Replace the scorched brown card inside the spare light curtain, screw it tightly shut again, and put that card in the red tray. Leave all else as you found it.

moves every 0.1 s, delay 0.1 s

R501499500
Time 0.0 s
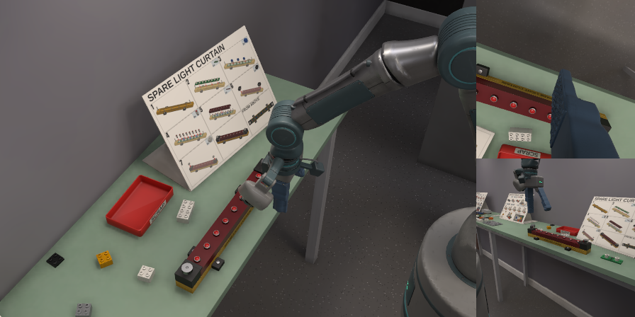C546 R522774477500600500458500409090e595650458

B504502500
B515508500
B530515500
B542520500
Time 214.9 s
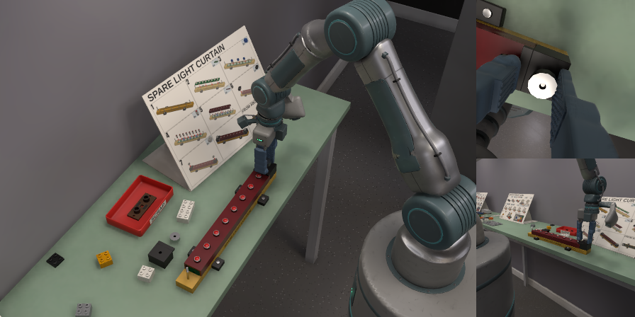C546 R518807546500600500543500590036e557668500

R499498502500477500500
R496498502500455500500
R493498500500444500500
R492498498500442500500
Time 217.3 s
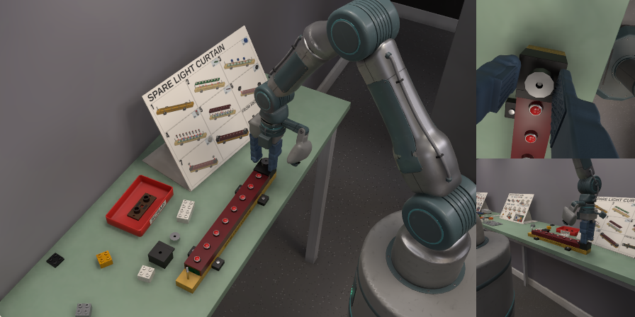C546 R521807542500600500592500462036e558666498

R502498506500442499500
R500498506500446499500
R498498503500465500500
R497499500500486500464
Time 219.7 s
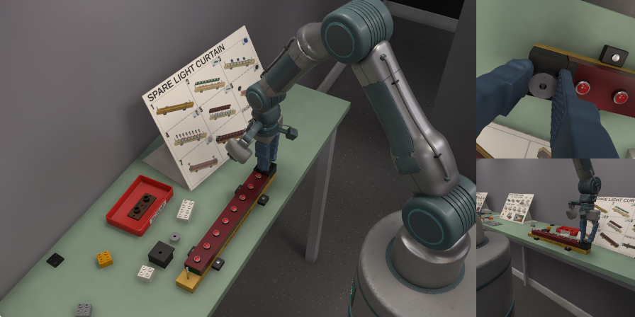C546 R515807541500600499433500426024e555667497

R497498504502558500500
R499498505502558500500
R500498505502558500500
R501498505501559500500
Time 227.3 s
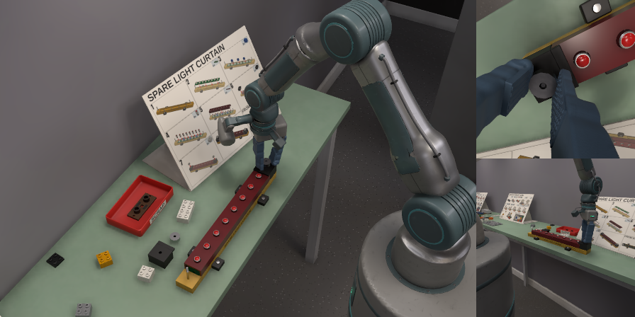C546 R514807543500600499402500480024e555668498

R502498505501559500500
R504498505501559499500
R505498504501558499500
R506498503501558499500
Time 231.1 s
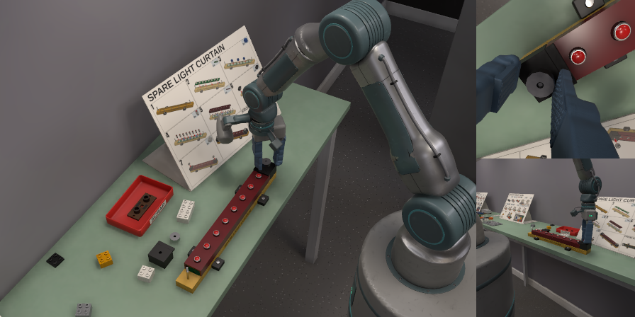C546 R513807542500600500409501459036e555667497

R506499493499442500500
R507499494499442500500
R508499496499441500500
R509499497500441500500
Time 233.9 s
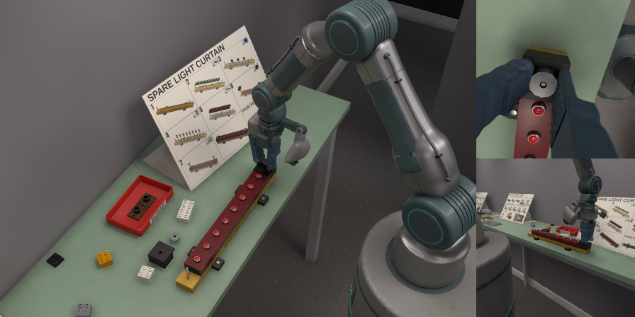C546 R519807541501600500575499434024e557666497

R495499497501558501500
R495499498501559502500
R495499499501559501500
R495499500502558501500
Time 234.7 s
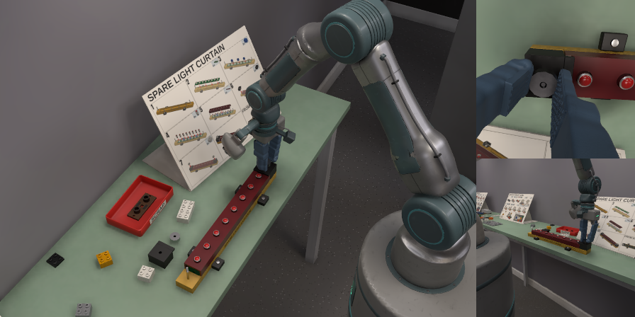C546 R515807541500600499425500433024e555667497

R500499505501558500500
R501499505501559500500
R502499505501559499500
R503499504501558499500
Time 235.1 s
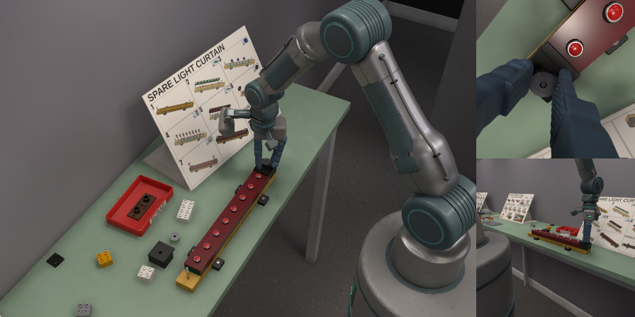C546 R514807544499600499403500522024e555668499

R504499503501551499500
R504499502501540499500
R504499501501532499500
R504499500501529499500
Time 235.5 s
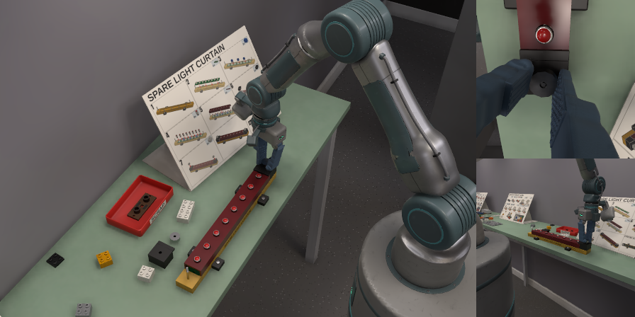C546 R515807546499600500437500578024e556668499

R503499500500528499500
R504499499500528500500
R503499499500523500500
R502499499500513499500
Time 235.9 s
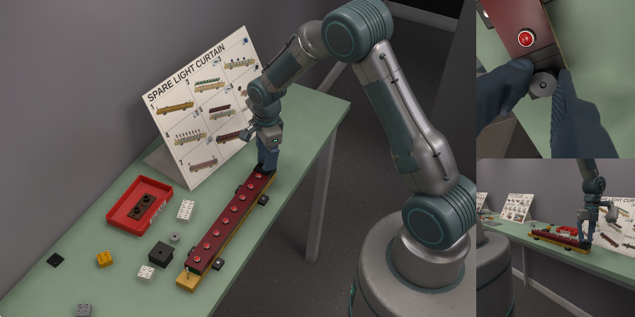C546 R516807546500600501467499594024e556668499

hold
R501499498
hold
R501499498500502500513
hold
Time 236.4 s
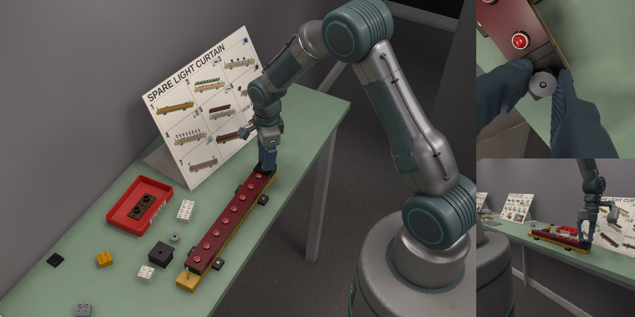C546 R516807546500600501476499597024e556668499

hold
hold
hold
hold
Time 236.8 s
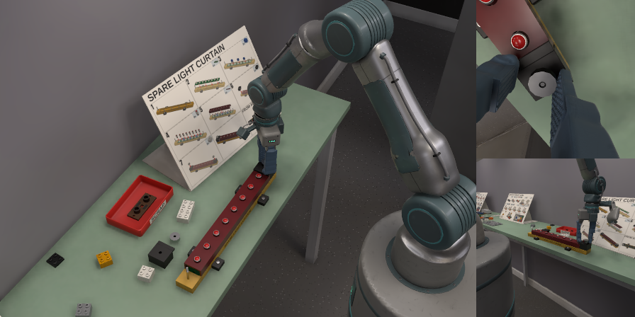C546 R516807546500600501478499597037e556668499

R501495499
R500487500
R499474500
R498460497
R494462491500492500523
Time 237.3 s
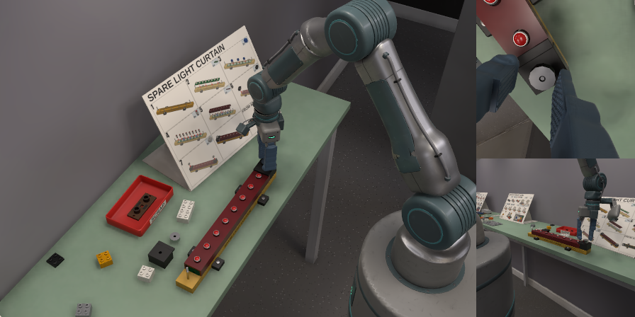C546 R516800547500600501478499598037e559664496

R489476484499477500500
R484492478499465500500
R480501475500460500500
R479505472500459500500
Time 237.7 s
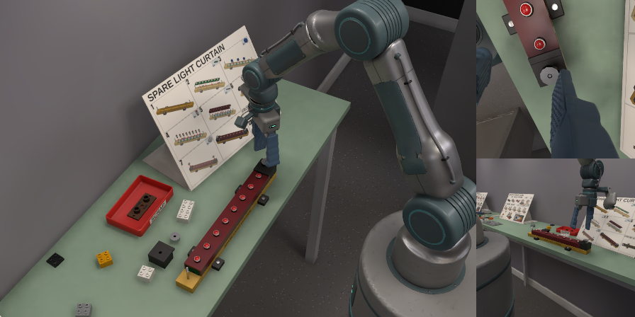C546 R511792540500600500445500584060e559661490

R479506471500459500500
R479506471499459500500
R479506472499459500500
R479506472500459500500
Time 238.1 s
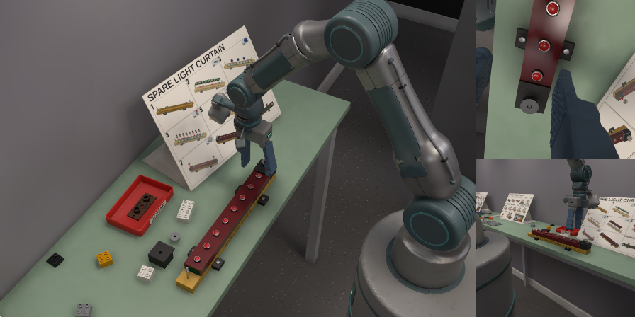C546 R503795530500600501411500545060e554661486

R479506472500460501500
R479506471499460500500
R479506472499459500500
R479506472499459500500
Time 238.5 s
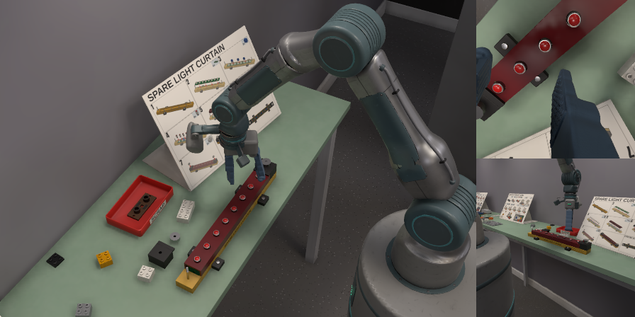C546 R494798518501600501401501488060e548663482

R479505472499460501500
R479505472499460500500
R479506472500459500500
R479507472500459500500
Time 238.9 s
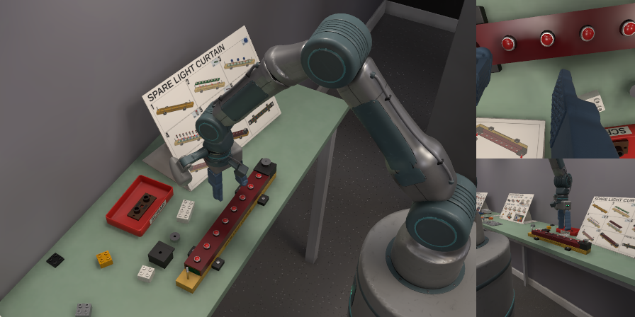C546 R484800507501600500425501434060e543665477

R479506472499459501500
R480506473499460500500
R479505473499460500500
R479505473499459500500
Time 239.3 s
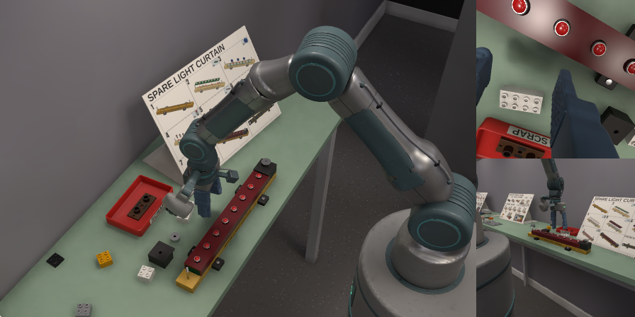C546 R474804494501600501482501402060e535670470

R480506472499459500500
R480506472500459500500
R479506473500459500500
R479506473499460500500
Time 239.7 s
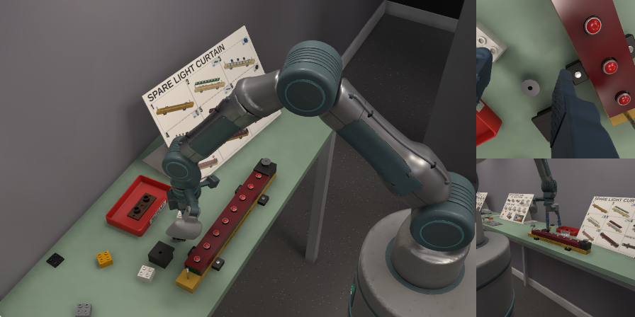C546 R466807484501600501534501406060e531673466

R479506473499460500500
R482505476499464501500
R487503482499472501500
R493501490500483500500
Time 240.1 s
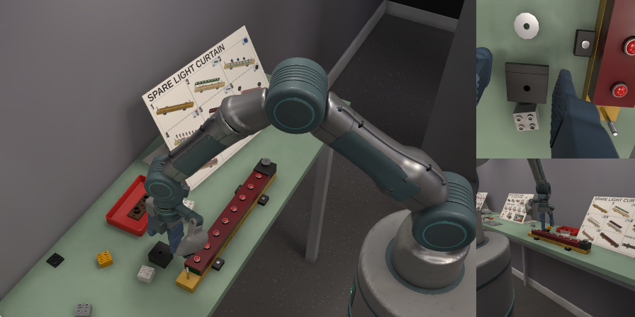C546 R458810473501600501579500439060e525678460

R497500496500493500500
R500499499
hold
hold
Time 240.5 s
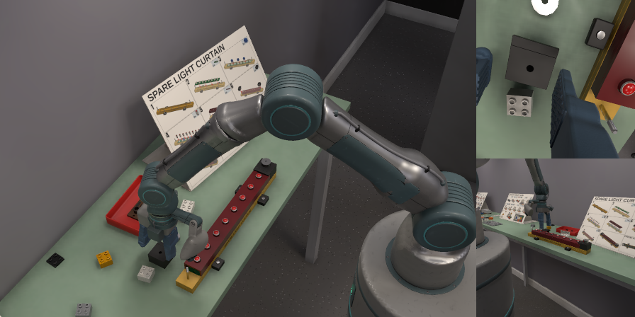C546 R455810470501600501588500452060e524679458

hold
R502499501
R502500502
hold
R502499502
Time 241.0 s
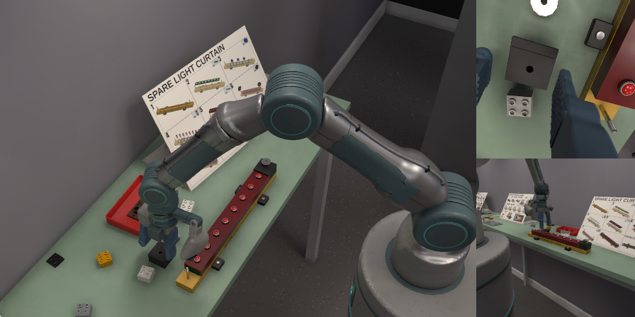C546 R455810470500600500587500451060e524679459

hold
hold
R501506500
R500513500
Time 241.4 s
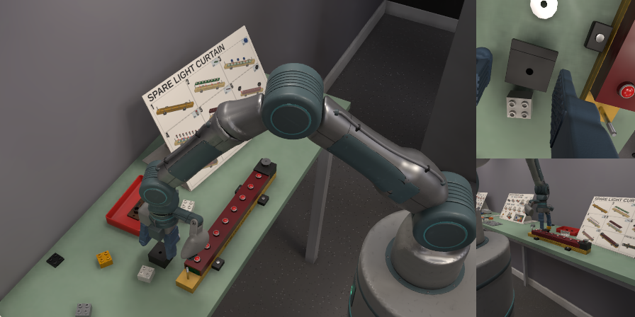C546 R456810471500600500587500451060e524679459

R500518500
R500516500
R500513501
R498507502
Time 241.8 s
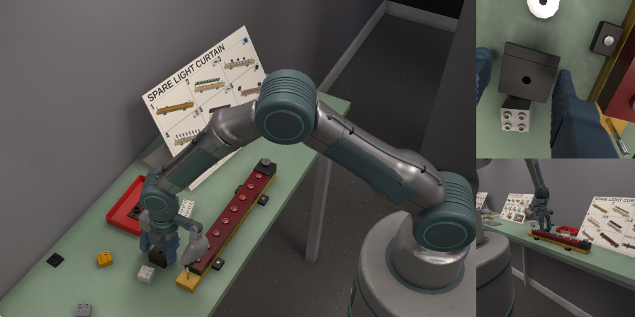C546 R455818470501600500587500451060e520684459

R499503502
hold
hold
R501498500500499501460
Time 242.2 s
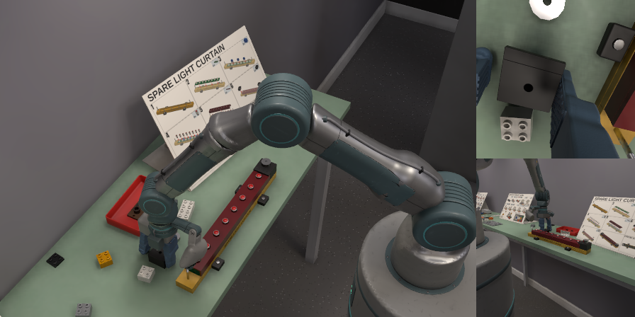C546 R454820471501600500587500451060e519685460

R501499500500499501460
R501499500500500500460
R501499501500500500460
R501497501500500500490
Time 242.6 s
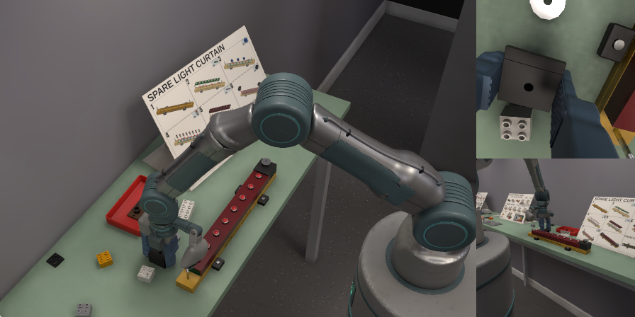C546 R454820471500600500588500452047e519685460

R502491500500500500490
R501483500500500500490
R501480500
R501482501
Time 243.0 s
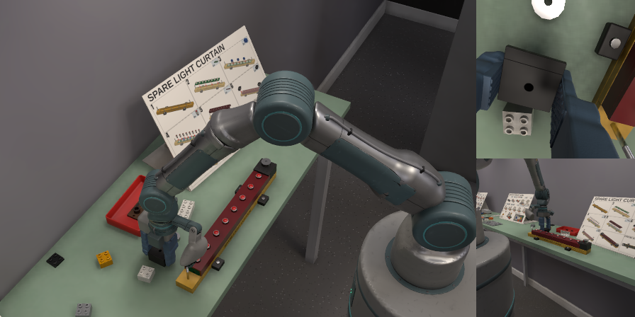C546 R454816471500600501588500452047e522682459

R501489501
hold
R501498500
hold
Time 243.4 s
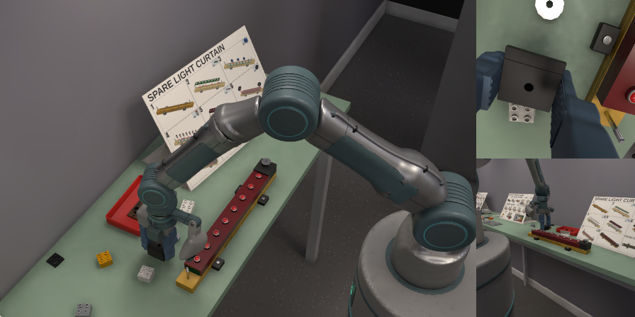C546 R454812471500600500588500452047e522681459

hold
hold
R507489495
R514479488
R523474478
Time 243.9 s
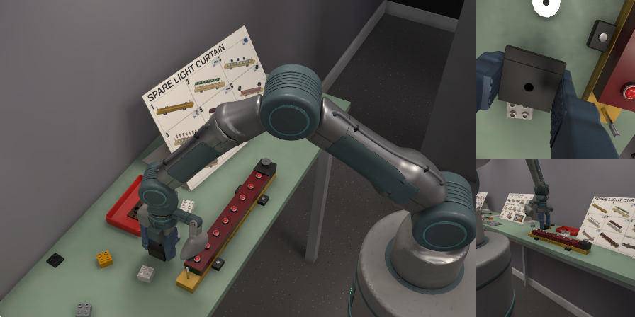C546 R457808469500600501588500452047e525677458

R531476471
R534477468
R531480470
R523493479
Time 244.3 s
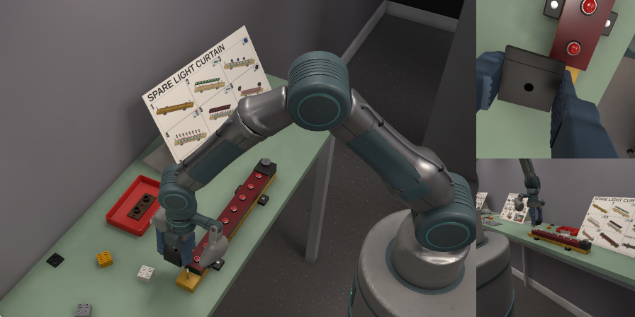C546 R468800458499600501588501452047e533668452

R514507488
R506509496
hold
R502498500
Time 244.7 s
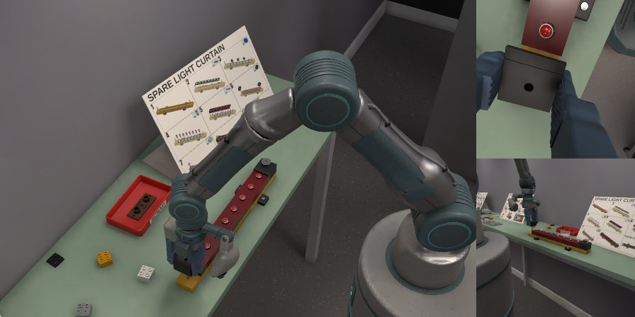C546 R472802453500600501588500452047e536665449

hold
hold
R501501501
R501504501
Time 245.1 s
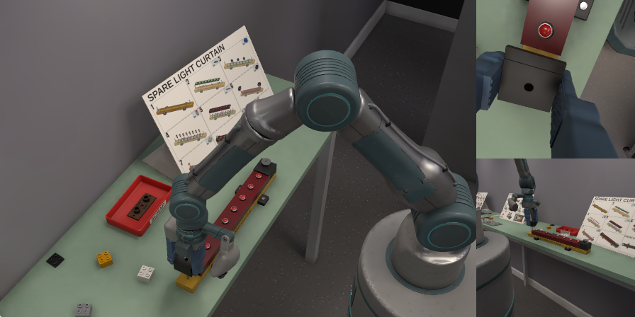C546 R472802453500600500588500452047e536665449

R501506500
R500505499
R501503500
R501500500499500501500
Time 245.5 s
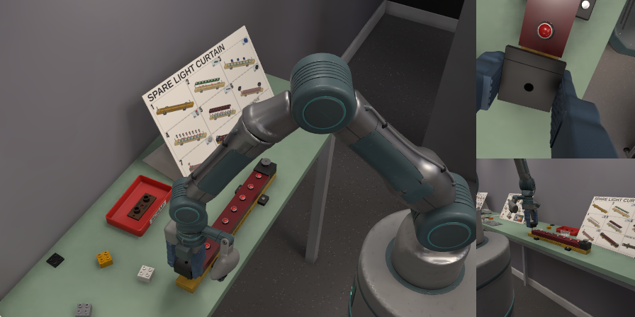C546 R472804453500600501588500452047e535667449

hold
hold
hold
hold
R501508500
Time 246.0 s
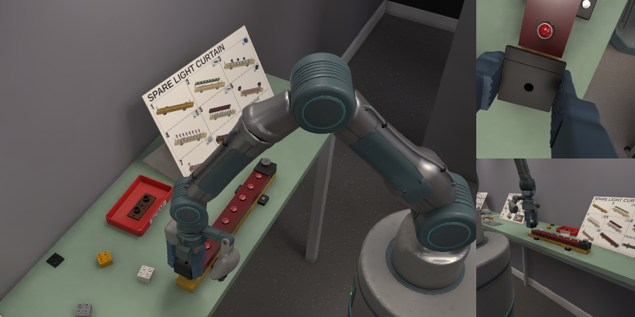C546 R472805453500600500588500452047e535667450

R501518500
R501523500
R502526500
R502524501
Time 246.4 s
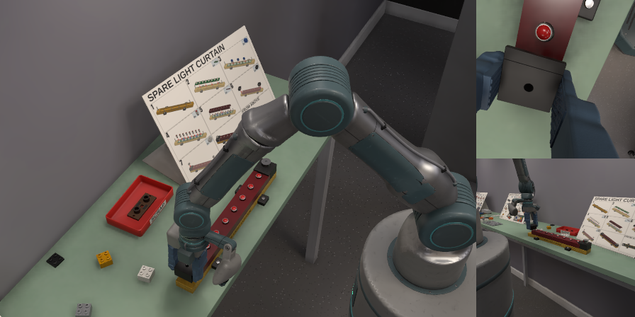C546 R472810453498600501588502452047e533668449

hold
hold
hold
R501499500500501500513
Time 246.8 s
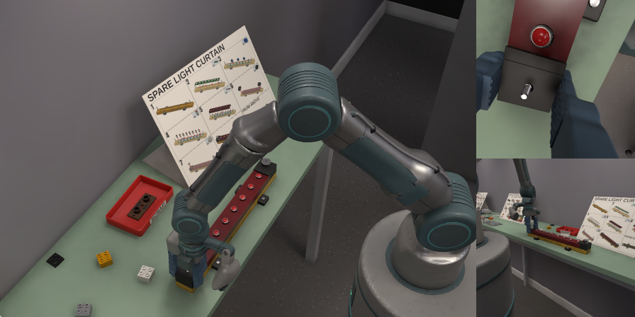C546 R472814453500600500588500452047e529672450

hold
hold
hold
hold
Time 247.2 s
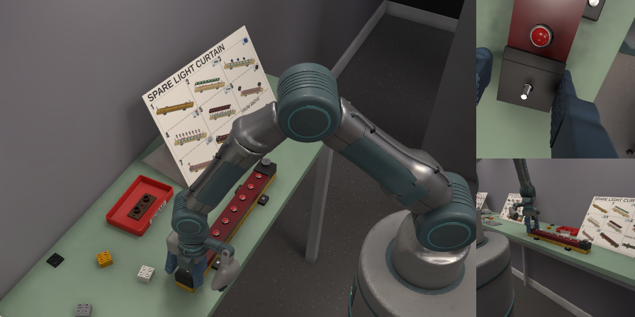C546 R472814453500600500587500451060e529672450

hold
R502497501
R503492500
R504485499
R503473499
R502462500
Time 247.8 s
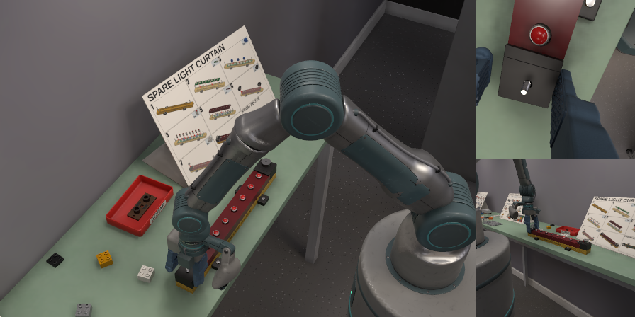C546 R473812453500600500587500451060e531670450

R502454501
R501454503500500500477
R496470516
R490491530
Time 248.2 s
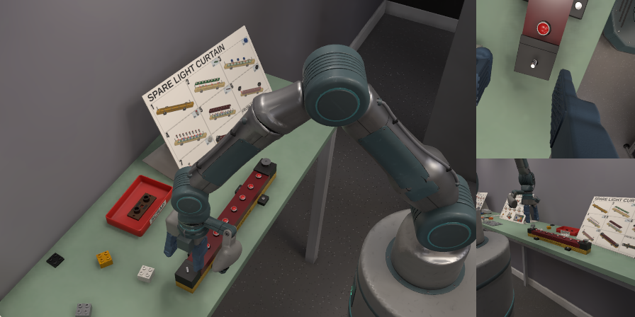C546 R473795453499600500587501451060e541661449

R486512539500500499500
R486524540
R487529539
R488529539
